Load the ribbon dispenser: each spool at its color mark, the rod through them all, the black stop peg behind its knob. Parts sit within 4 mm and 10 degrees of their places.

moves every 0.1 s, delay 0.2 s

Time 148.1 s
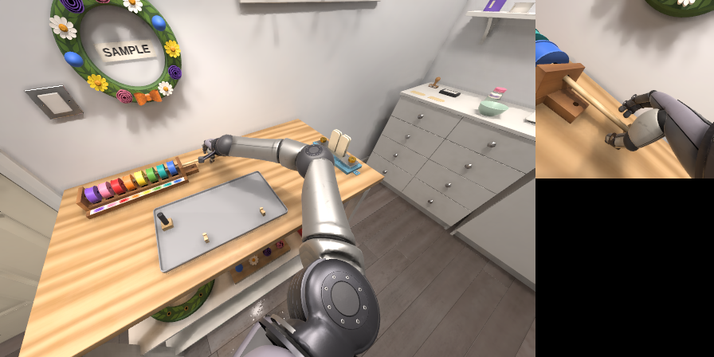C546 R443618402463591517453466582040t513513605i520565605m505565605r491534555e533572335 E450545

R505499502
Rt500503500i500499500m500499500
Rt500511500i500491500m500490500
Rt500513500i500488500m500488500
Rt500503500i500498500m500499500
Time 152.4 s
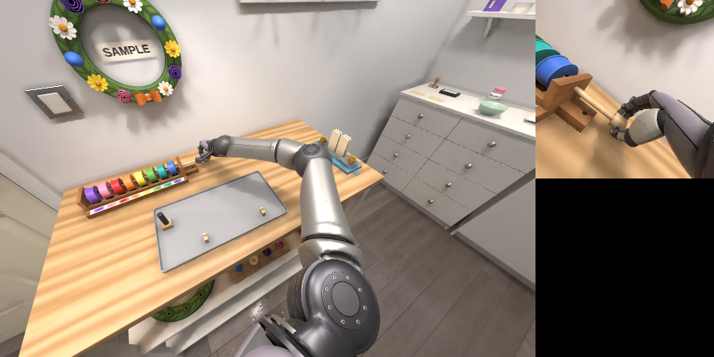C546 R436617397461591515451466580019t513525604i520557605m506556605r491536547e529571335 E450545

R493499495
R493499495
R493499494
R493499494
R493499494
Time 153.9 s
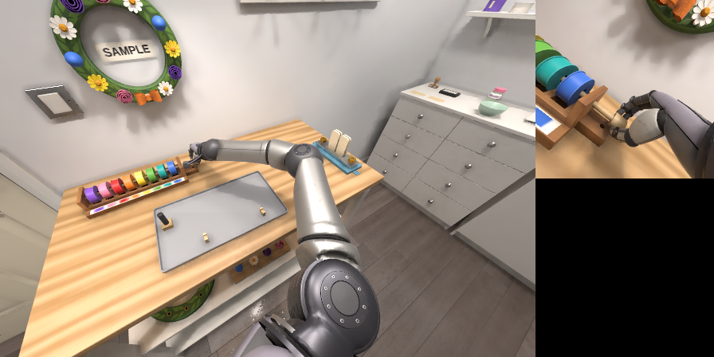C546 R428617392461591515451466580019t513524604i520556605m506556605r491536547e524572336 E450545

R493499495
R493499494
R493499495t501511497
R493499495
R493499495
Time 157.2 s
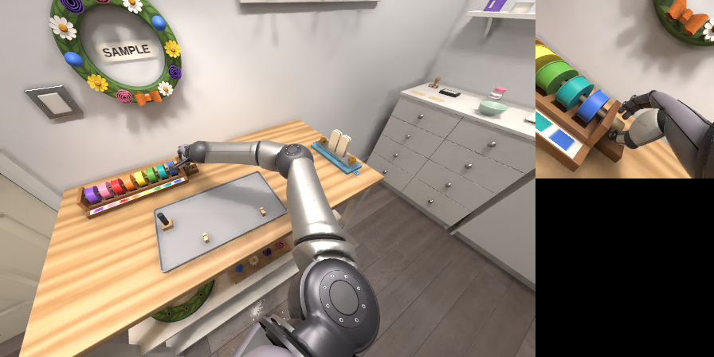C546 R421613387461591515452466581030t512519605i521563606m506561605r491536547e520570335 E450545

R506479435484497505500i499497500r500499504
R504487429483497505500i499497500r500499504
R503492426482497505500r500499504e518502499
R502494424482497505500r500499504
R502496424482497505500
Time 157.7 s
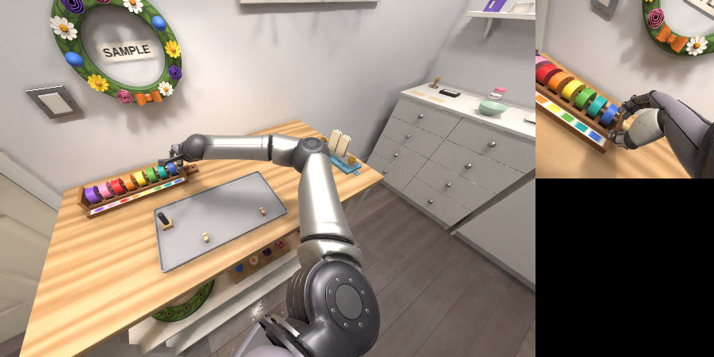C546 R422603362455589495451479585031t513518605i520561606m506561605r491535552e529567335 E450545

R502498425482497506500
R502502429483498505500
R502507435484498505500
R501513452488498503500
R501516470
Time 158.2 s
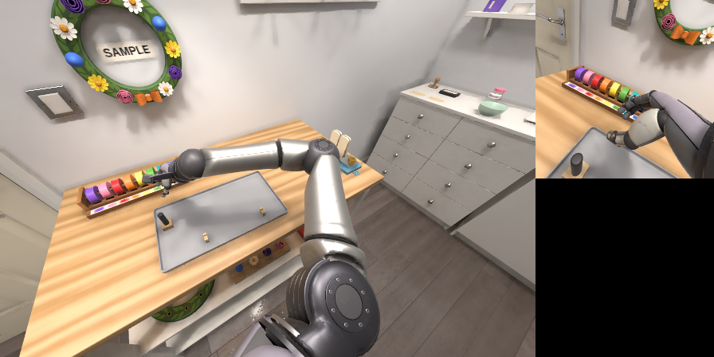C546 R423602336449583476449494586031t513518605i520561606m506561605r491534555e532568335 E450545

R501513485
hold
hold
hold
hold
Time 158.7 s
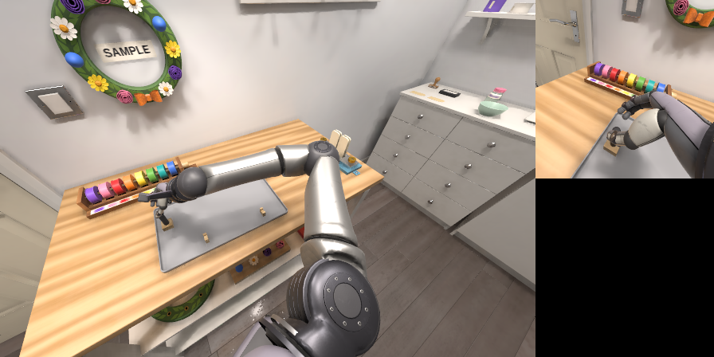C546 R423607326448579468448500586031t513518605i520561606m506561605r491534555e532569335 E450545

hold
hold
R499499500
R499500500
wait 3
R500503499
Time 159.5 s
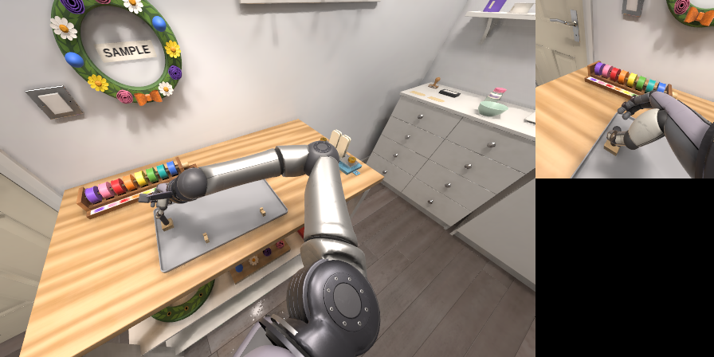C546 R423607326448579468448500585031t513518605i520561606m506561605r491534555e532569335 E450545

R500507499
R500513499
R500518499
R500518499
R500516499
hold
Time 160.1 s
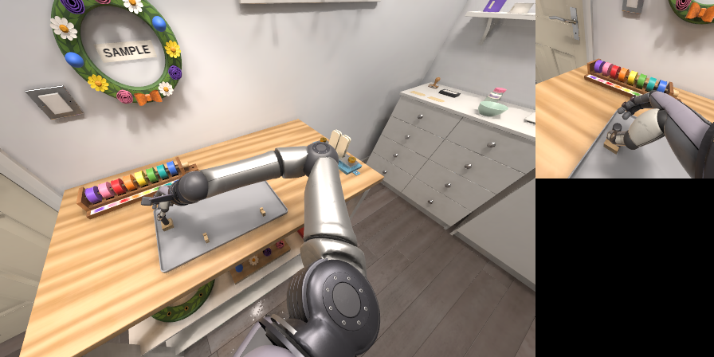C546 R423611327448579468448500585031t513518605i520561606m506561605r491534555e532571335 E450545

hold
hold
Rt500505500i500495500m500496500
Ri500494500m500495500
Rt500505500i500494500m500495500
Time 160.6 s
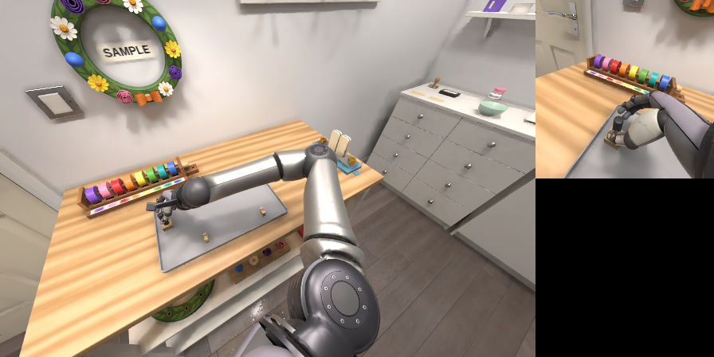C546 R423615327448579468448500585031t513518605i520561606m506561605r491534555e532572335 E450545

Rt500505500i500494500m500495500
Rt500504500i500494500m500495500
Rt499504500i500494500m500495500
Rt499505500i500495500m500495500
Rt500503500m500496500
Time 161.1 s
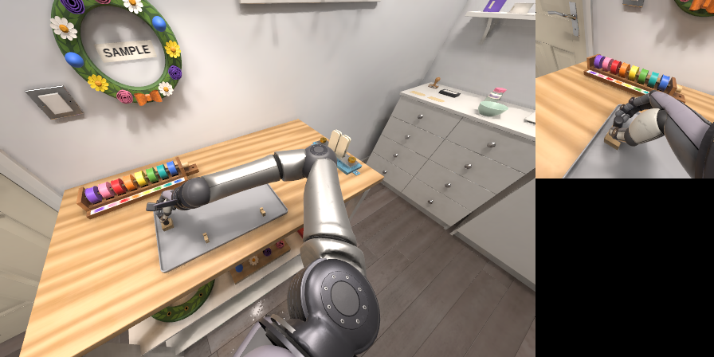C546 R423615327448579468448500585013t513525605i520551606m506552605r491534555e532572335 E450545

Rt501505499i499497499m500499499
Rt501509497i499496498m499497498r500500498
Rt501512495i498494497m499496497
Rt501511496r500500498
Rt501512497i499493498m500494498r500500498
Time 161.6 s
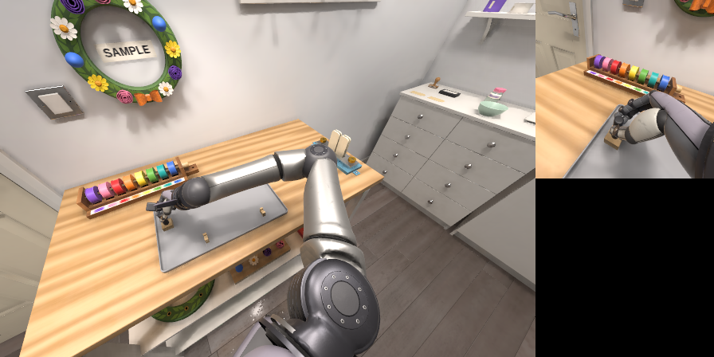C546 R423615327448579468448500585010t513527604i520549605m505550605r491534553e532572335 E450545

Rr500500498
Rr500500498
hold
Rr500501498
R499499499
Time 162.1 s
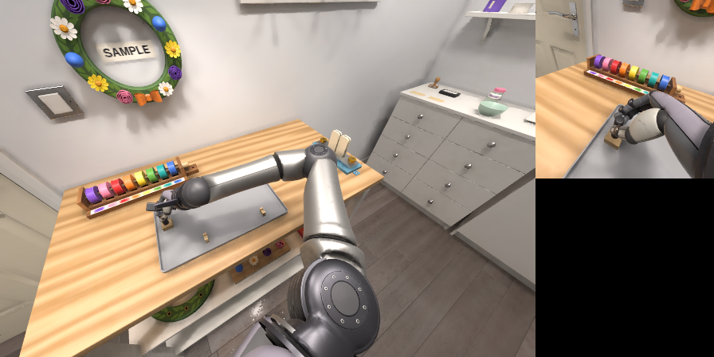C546 R423615327448579468448500585009t513527605i521548606m505550605r491534551e532572335 E450545

R499493499
R499485499t502512496r500501498
R500470504
R501459511
R503459530
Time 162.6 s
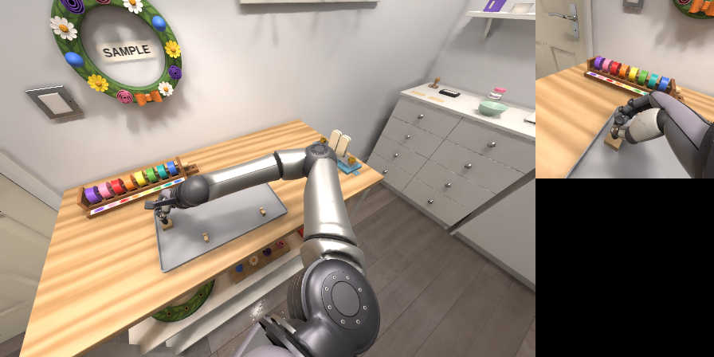C546 R423611327448579468448500585009t513528605i521548606m505550605r491536548e532570335 E450545

R505468548501500499500e510496498
R507481563
R507490571501500498500
R508496574
R507498575501500498500
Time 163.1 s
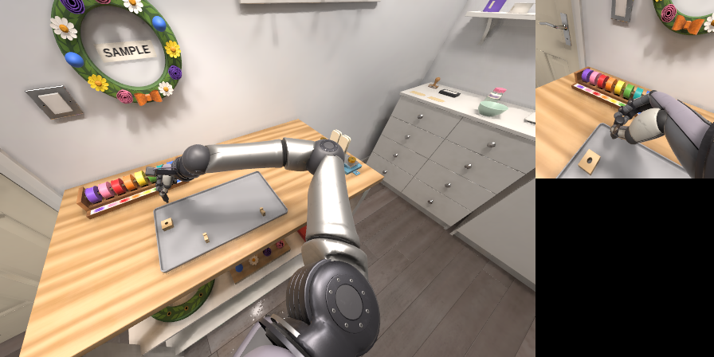C546 R425600348449580469448500585009t513528605i521548606m505550605r491536548e535568334 E450545

R508499576
R508499576502500499500
R508500576502500499500
R506502573503500498500e467508502
R501512562
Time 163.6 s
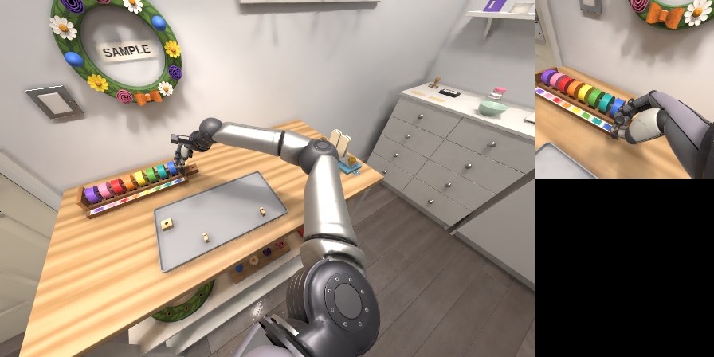C546 R428600377451581469448501585009t513528605i521548606m505550605r491536548e530568335 E450545

R495523548
R492527528
R491524512
R494515502501501500500
R497508499
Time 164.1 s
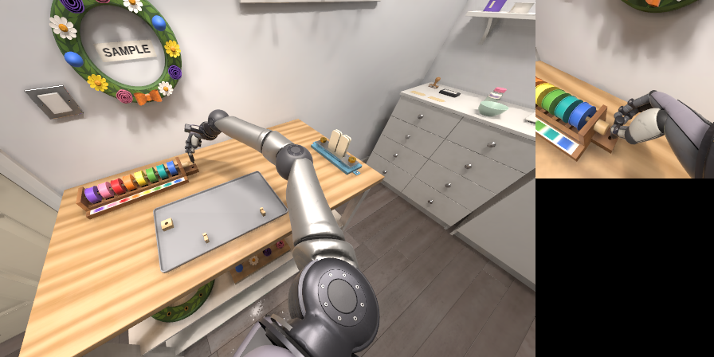C546 R426608392452582470448500585009t513528605i521548606m505550605r491536548e516573335 E450545

hold
hold
hold
hold
R500499498
hold
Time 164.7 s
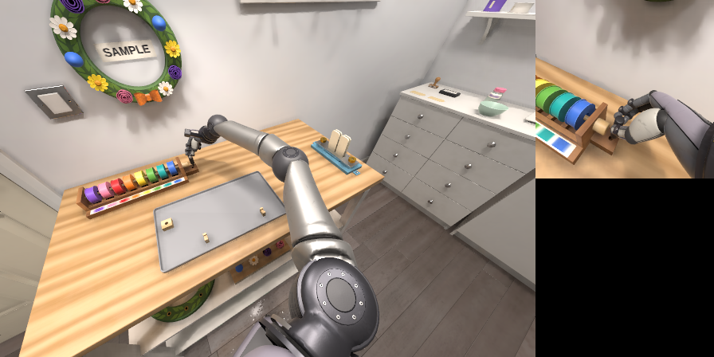C546 R426609392452583471448500586009t513528605i521548606m505550605r491536548e516574335 E450545

hold
hold
hold
hold
R501498498
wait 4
R499499498
R497501498501500500500
R495502497502500500500
R496503497
